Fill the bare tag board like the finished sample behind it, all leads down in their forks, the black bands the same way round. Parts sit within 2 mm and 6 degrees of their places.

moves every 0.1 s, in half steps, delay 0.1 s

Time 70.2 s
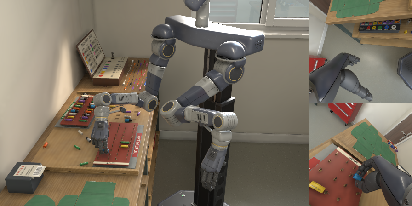C527 R445725582500600500496500400013t515532624i524560625m507560625r490541559l478541553e496699658 L562707513533591527570458558096t515512623i521394624m504394625r487393622l472396602e526671571

R502512502
R502508502t500506498i500497499
hold
hold
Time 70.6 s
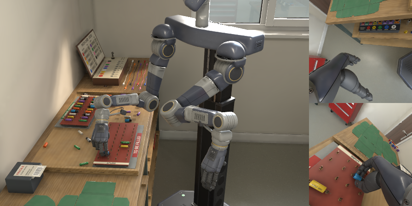C527 R446728582500600500496500400013t515532624i524560625m507560625r490541559l478541553e497699659 L562707513533591527570458558096t515512623i521394624m504394625r487393622l472396602e526671571

hold
R500496502
R500494502
hold
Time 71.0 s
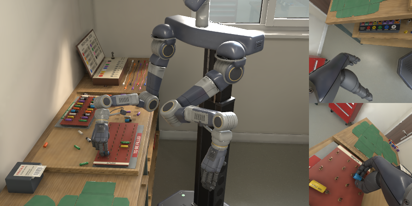C527 R445727582500600500496500400013t515532624i524560625m507560625r490541559l478541553e497699659 L562707513533591527570458558096t515512623i521394624m504394625r487393622l472396602e526671571

R500498502
R500502500
R500504500
hold
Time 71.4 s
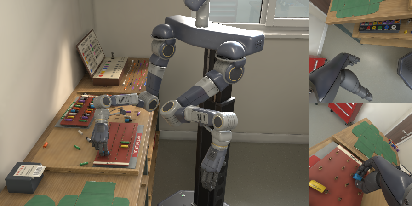C527 R445728582500600500496500400013t515532624i524560625m507560625r490541559l478541553e497699659 L562707513533591527570458558096t515512623i521394624m504394625r487393622l472396602e526671571

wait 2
Rt500503500i500499500m500499500
Rt501500500i500500501m500499500
Rt500499500i500502500m500502500
Rt500498500i500503500m500503500
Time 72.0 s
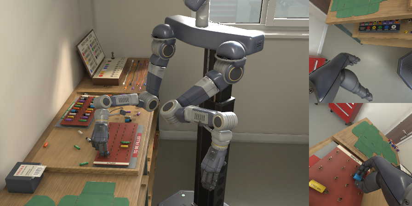C527 R445728582500600500496500400014t515531624i524561626m507560625r490541559l478541553e497699659 L562707513533591527570458558096t515512623i521394624m504394625r487393622l472396602e526671571

Ri500502499
hold
Ri500502500m500502500r500500502l500500502
Rl500500503
